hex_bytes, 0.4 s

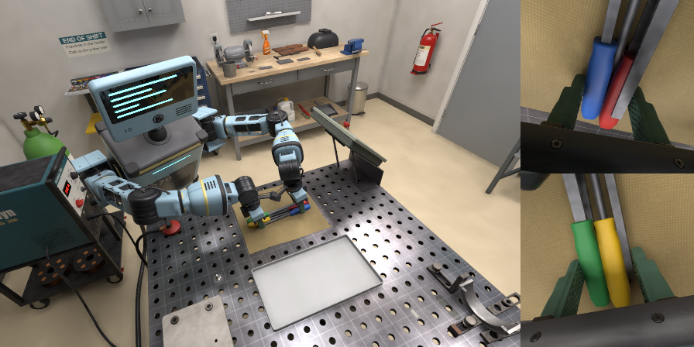R -66 785 680, 14 97 20, 38 13 -91, 51. L 98 787 743, 19 98 7, -39 1 92, 45. Base. Camera 807, -5 63 78, 100 8 0

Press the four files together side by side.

7FB7E48167378177FA6738017F57F17F07FB842746800800800
